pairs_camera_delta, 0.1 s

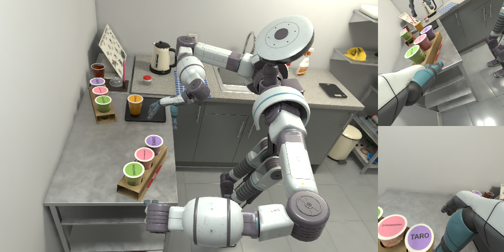R -135 -23 1344, -33 86 40, -90 -41 13, 119, tips 21 -14 151, 30 126 155, 5 130 155. L -131 411 1039, -10 84 53, 31 53 -79, 35, tips 73 -128 92, 37 -177 120, 6 -190 126. Base. Camera 1978, 14 -76 -63

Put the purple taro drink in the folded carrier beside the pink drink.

R: position x=+15 y=-24 z=+7 rotation rx=+0.3 ry=+0.2 rz=-0.2 thumb thumb_x=+0 thumb_y=+0 thumb_z=+1 index index_x=+0 index_y=+4 index_z=-1 middle middle_x=+0 middle_y=+0 middle_z=+0 | L: position x=+0 y=+0 z=+0 rotation rx=-0.1 ry=+0.0 rz=+0.0 grip=+1 thumb thumb_x=-1 thumb_y=+0 thumb_z=+0 index index_x=+0 index_y=+0 index_z=+0 middle middle_x=+0 middle_y=-1 middle_z=-1 | base forward=+0 left=+0 turn_left=+0.0
